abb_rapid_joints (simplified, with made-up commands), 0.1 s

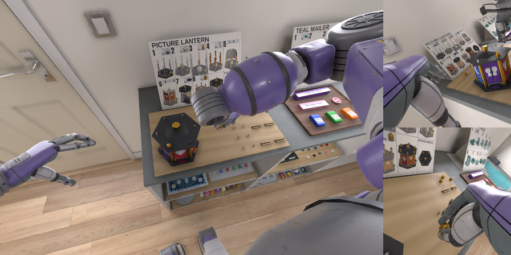R joints 98 48 -115 128 -130 104 -27, 365 -238 958, 3 -2 -100, 39 -92 3, 5, tips 15 35 124, 24 55 125, 6 55 125, -10 42 56. L joints 4 32 16 119 85 -72 -35, 366 206 994, 12 -45 -88, -67 62 -40, 96, tips 15 12 123, 21 -106 124, 4 -106 125, -13 -107 122. Torso joints 515. Base. Head -21 55. Camera 99 -26 1400, 54 -20 -82, -35 -94 0
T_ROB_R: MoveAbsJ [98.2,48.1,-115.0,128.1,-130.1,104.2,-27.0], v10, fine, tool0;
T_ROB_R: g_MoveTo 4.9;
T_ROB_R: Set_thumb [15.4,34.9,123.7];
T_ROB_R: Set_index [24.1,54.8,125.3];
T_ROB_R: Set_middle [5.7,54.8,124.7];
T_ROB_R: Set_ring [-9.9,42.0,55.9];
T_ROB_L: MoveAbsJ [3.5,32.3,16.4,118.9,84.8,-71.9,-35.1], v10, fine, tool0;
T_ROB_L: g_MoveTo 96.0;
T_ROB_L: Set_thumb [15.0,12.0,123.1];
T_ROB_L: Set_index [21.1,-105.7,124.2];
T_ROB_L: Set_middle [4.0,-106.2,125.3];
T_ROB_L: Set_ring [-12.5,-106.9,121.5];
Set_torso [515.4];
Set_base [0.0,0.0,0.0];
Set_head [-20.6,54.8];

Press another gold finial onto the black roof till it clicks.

T_ROB_R: MoveAbsJ [102.9,37.2,-117.1,129.0,-120.5,106.2,-16.8], v500, fine, tool0;
T_ROB_R: g_MoveTo 0.0;
T_ROB_R: Set_thumb [15.9,48.0,119.5];
T_ROB_R: Set_index [22.0,48.1,123.0];
T_ROB_R: Set_middle [5.5,48.4,121.7];
T_ROB_R: Set_ring [-9.9,42.1,55.8];
T_ROB_L: MoveAbsJ [3.4,32.2,16.4,118.8,84.8,-71.9,-35.2], v20, fine, tool0;
Set_base [0.1,0.0,0.0];
